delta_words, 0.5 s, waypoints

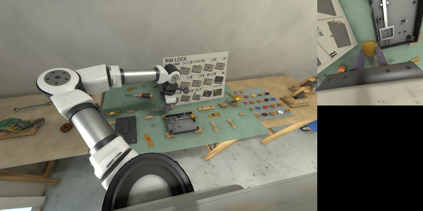R 53 482 397, 0 100 1, 15 1 -99, 32. Base. Head -10 50. Camera 550, 0 77 64, 100 0 0

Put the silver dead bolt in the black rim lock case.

R right 132 up 6 near 81 ccw 1 close 32 B500500500 E500500
